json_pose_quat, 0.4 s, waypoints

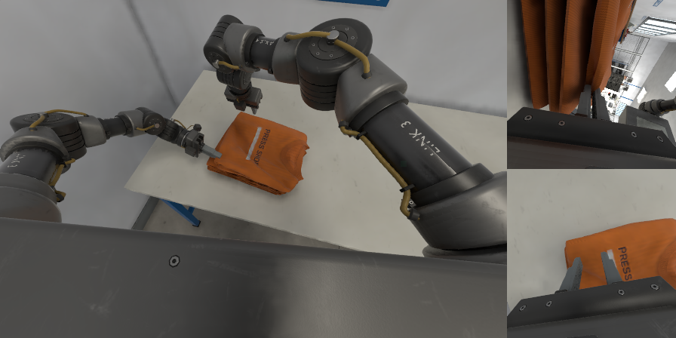R 642 69 181, 39 -12 -91, -29 -96 0, 36. L 490 176 78, -27 -91 -31, -8 -29 95, 5. Base. Head 5 60. Camera 117 6 646, 50 4 -87, 9 -100 0
{"right": {"position": [0.642, 0.069, 0.181], "rotation": [0.032, 0.968, -0.141, 0.205], "gripper": 0.036}, "left": {"position": [0.490, 0.176, 0.078], "rotation": [0.583, 0.800, -0.114, -0.086], "gripper": 0.005}, "base": [0.000, 0.000, 0.000], "head": [0.088, 1.046]}

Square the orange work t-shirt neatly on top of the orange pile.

{"left": {"position": [0.491, 0.180, 0.082], "rotation": [0.579, 0.803, -0.116, -0.084], "gripper": 0.000}, "head": [0.087, 1.046]}
